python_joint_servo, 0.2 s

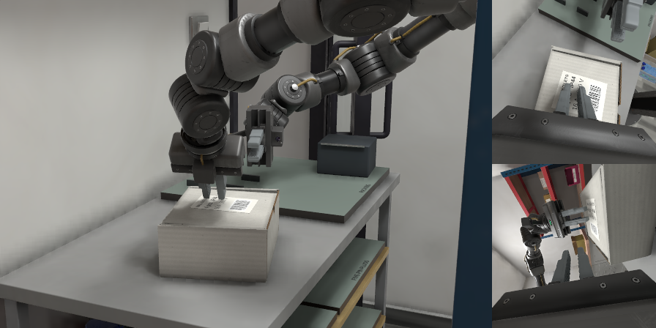R joints 45 38 -62 80 -29 38 -49, 567 -100 152, 12 99 -7, -2 -7 -100, 15. L joints 87 8 -121 59 -27 34 -119, 634 0 107, -6 -61 -79, -99 13 -2, 14. Torso joints 850. Base. Camera 573 1090 424, 1 -97 -24, -100 -1 0
right.servo_j([0.778, 0.660, -1.076, 1.398, -0.508, 0.671, -0.856])
right.gripper.move(0.015)
left.servo_j([1.513, 0.146, -2.108, 1.028, -0.469, 0.602, -2.079])
left.gripper.move(0.014)
torso.move(0.850)
base.move(0.000, 0.000, 0.000)

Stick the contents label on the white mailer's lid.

right.servo_j([0.789, 0.722, -1.044, 1.457, -0.526, 0.683, -0.816])
left.servo_j([1.522, 0.196, -2.090, 1.152, -0.470, 0.522, -2.062])
